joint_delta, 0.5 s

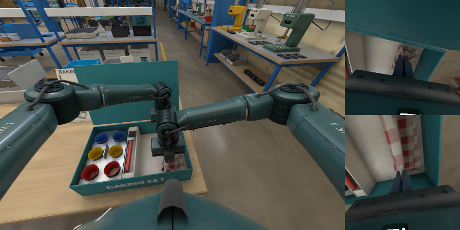R joints 85 13 -104 104 -99 76 -94, 362 15 88, 1 0 -100, 12 -99 0, 4. L joints 85 13 -103 71 -89 75 -113, 522 38 86, -1 -2 -100, 14 -99 2, 4. Torso joints 424. Base. Head 0 43. Camera 112 0 557, 73 0 -68, 0 -100 0

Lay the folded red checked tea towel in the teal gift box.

R466438477455448475535496 L481553474555453454516496 B500500500 E500500
